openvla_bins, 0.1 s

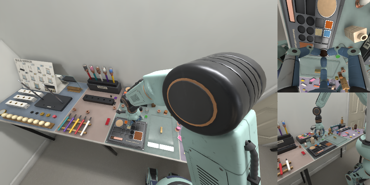R -34 196 650, 2 66 75, 53 -65 55, 20, tips 0 -18 133, 16 9 133, -15 9 132. Base. Camera 713, 0 -66 -75

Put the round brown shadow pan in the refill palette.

112 138 126 128 128 128 10 128 128 128 128 128 128 128 128 128 128 128 128
